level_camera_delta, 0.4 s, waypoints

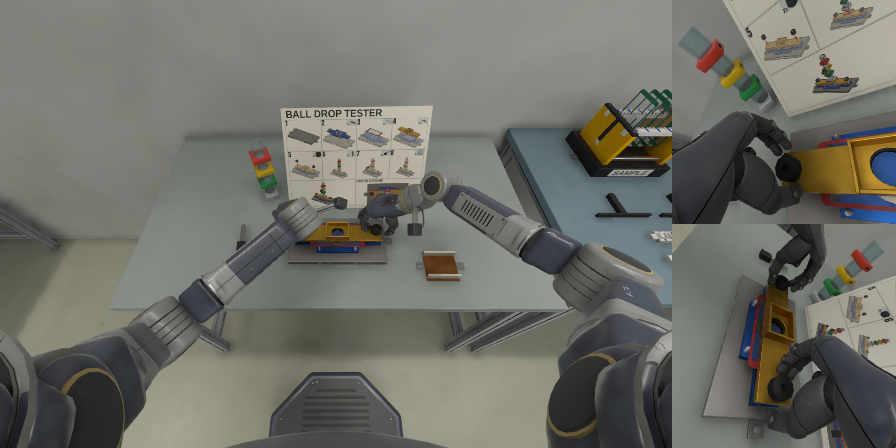R 114 666 428, 0 100 0, -93 1 36, 44, tips 15 17 125, 24 76 125, 6 76 125, -10 40 66, -21 39 59. L -105 665 430, 0 100 0, 42 0 -91, 43, tips 14 -19 124, 23 -77 126, 6 -76 125, -10 -40 66, -21 -39 60. Base. Head 0 56. Camera 734, 0 83 56, 100 0 0

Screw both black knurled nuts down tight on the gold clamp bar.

R497499499500448501501t500500500i500499500m500500500r500500500l500500500 L500499499500499500501t500501500i500499500m500501500r500500499l500500500 B500500500
